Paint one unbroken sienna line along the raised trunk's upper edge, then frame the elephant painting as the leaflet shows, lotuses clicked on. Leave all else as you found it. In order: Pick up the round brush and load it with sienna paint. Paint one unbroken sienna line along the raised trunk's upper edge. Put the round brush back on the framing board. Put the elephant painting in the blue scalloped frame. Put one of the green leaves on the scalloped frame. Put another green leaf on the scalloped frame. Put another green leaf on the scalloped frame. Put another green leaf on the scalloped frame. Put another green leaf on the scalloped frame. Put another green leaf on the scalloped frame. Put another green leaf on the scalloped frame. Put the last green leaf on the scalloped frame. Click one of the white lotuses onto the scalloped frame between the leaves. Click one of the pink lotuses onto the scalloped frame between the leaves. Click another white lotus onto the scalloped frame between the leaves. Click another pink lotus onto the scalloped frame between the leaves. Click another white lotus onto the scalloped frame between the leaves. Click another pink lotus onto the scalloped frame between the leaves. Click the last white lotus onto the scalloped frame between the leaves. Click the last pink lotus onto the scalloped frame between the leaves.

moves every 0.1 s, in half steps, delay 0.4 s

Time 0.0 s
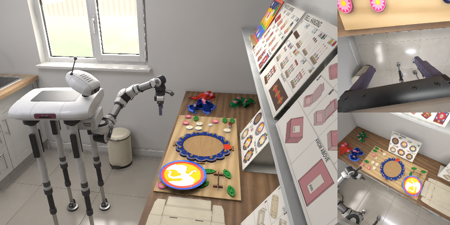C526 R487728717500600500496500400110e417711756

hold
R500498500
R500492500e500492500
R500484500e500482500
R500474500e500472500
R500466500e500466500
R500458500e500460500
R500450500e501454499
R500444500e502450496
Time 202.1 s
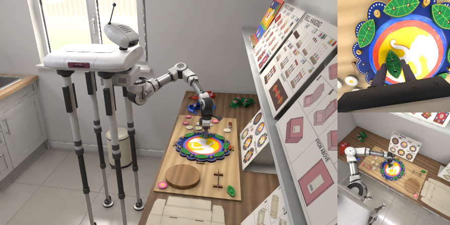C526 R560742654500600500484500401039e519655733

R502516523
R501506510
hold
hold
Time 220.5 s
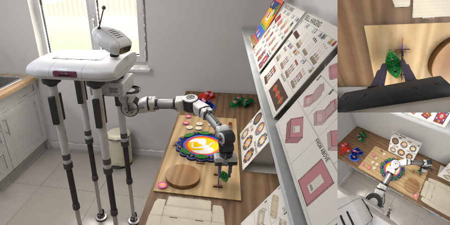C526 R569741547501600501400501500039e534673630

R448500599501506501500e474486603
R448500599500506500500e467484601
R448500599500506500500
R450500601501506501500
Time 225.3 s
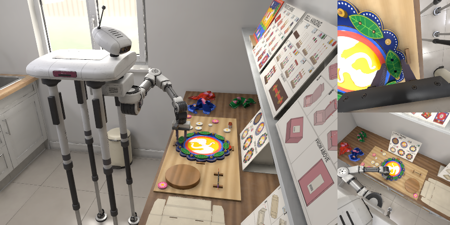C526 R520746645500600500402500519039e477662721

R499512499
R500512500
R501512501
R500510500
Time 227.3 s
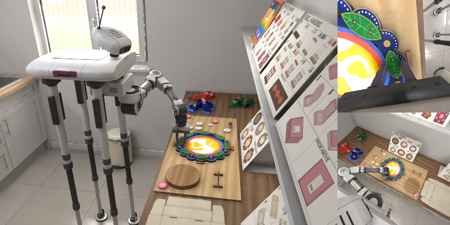C526 R520751645500600500402500519039e478666722

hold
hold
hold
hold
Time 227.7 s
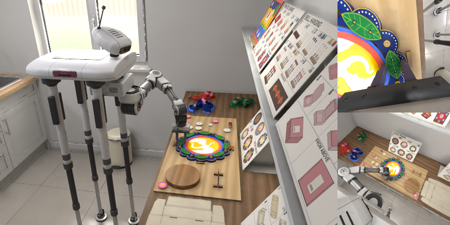C526 R520751645500600500402500519039e478666722

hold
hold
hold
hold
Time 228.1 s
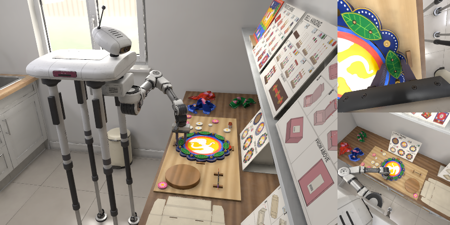C526 R520751645500600500402500519039e478666722

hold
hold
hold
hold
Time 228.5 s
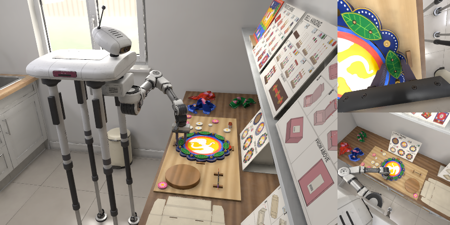C526 R520751645500600500402500519039e478666722

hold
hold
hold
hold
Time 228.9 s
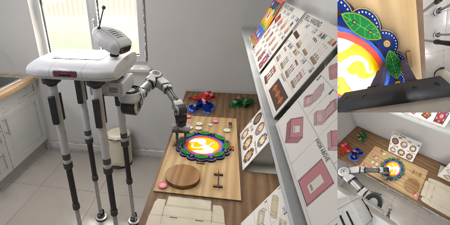C526 R520751645500600500402500519039e478666722

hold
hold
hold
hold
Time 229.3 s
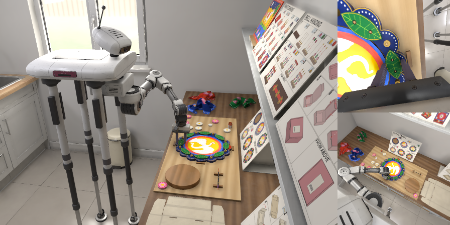C526 R520751645500600500402500519039e478666722

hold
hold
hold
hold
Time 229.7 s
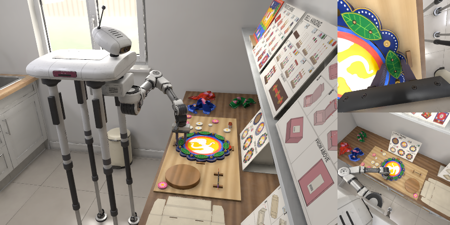C526 R520751645500600500402500519039e478666722

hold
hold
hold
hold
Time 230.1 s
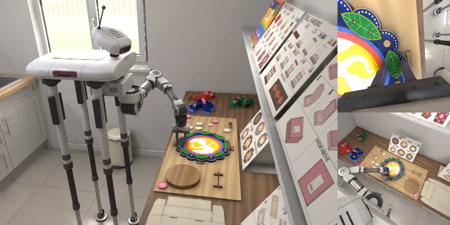C526 R520751645500600500402500519039e478666722

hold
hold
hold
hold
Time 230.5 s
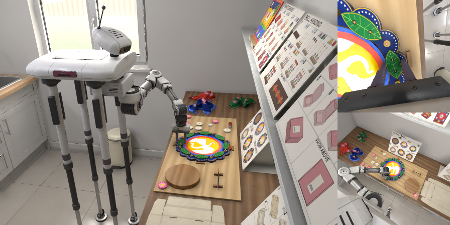C526 R520751645500600500402500519039e478666722

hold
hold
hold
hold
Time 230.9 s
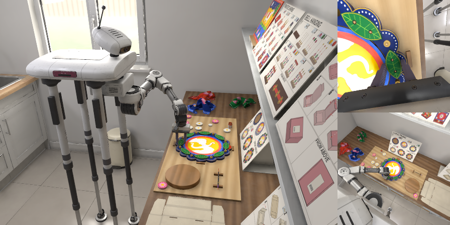C526 R520751645500600500402500519039e478666722

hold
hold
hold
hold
